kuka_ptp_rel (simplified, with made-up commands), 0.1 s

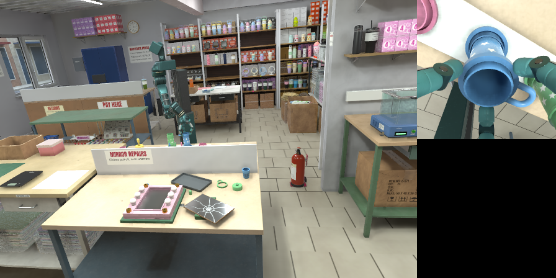R joints -86 32 90 33 -98 132, 55 486 136, 1 -1 -100, 83 -56 1, 59, tips 0 -36 152, 34 20 152, -33 19 152. Torso joints 746. Base. Camera 699 2450 827, -37 -86 -35, -90 42 -9

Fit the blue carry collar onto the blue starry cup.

PTP_REL {A1 0.00, A2 -0.04, A3 -0.26, A4 -0.02, A5 0.24, A6 -0.16}
GRIP(44.7)
